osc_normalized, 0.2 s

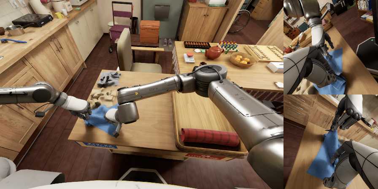R 397 178 28, 0 -1 -100, 47 88 0, 28, tips 14 20 134, 16 82 135, 7 47 80, -11 44 71. L 405 324 78, 0 0 -100, -9 100 0, 0, tips 17 -40 135, 18 -55 135, 7 -48 68, -11 -47 60. Base. Camera 131 8 638, 63 4 -78, 7 -100 0

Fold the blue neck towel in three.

[-0.032, 0.039, 0.000, -0.002, 0.002, 0.013, 0.46, 0.000, 0.000, 0.000, 0.000, 0.000, 0.000, 0.000, 0.000, 0.000, 0.000, 0.000, 0.000, 0.001, -0.001, -0.006, 0.000, 0.000, 0.000, 0.99, 0.000, 0.000, 0.000, 0.000, 0.000, 0.000, 0.000, 0.000, 0.000, 0.000, 0.000, 0.000, 0.000, 0.000, 0.000]
